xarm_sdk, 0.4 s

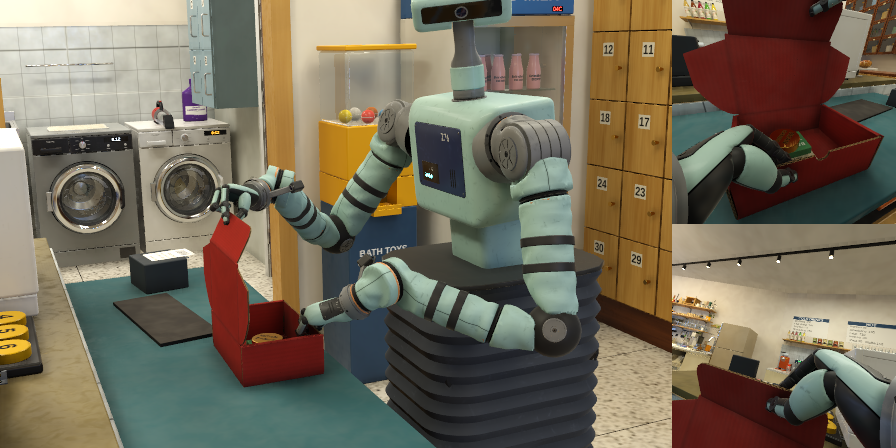R 515 -50 266, 42 71 -56, 78 2 62, 0, tips 14 28 104, 15 37 103, 5 42 55. L 386 38 61, 1 -71 -71, -100 -2 0, 0, tips 12 -35 104, 17 -45 105, 2 -45 105. Base. Camera 874 1444 588, -35 -91 -21, -93 37 -2
right.set_servo_cartesian([514.6, -49.5, 266.1, 132.2, -33.3, 122.9])
right.set_gripper_position(0)
right.move_thumb(14.0, 27.6, 104.1)
right.move_index(15.0, 37.4, 103.0)
right.move_middle(5.2, 41.7, 55.5)
left.set_servo_cartesian([385.8, 38.4, 61.1, 179.8, -45.0, -88.8])
left.set_gripper_position(0)
left.move_thumb(12.4, -35.1, 104.0)
left.move_index(17.1, -44.6, 104.8)
left.move_middle(2.3, -45.2, 105.3)
base.move(0.0, 0.0, 0.0)

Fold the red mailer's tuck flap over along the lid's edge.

right.set_servo_cartesian([496.3, -49.1, 247.4, 115.4, -22.9, 130.7])
right.move_thumb(15.9, 53.2, 92.9)
right.move_index(18.7, 20.4, 92.7)
right.move_middle(5.2, 39.6, 55.7)
left.set_servo_cartesian([385.8, 38.3, 60.9, 179.7, -44.9, -88.7])
left.move_thumb(15.8, -59.5, 91.5)
left.move_index(16.8, -30.2, 97.6)
left.move_middle(3.8, -35.1, 100.2)
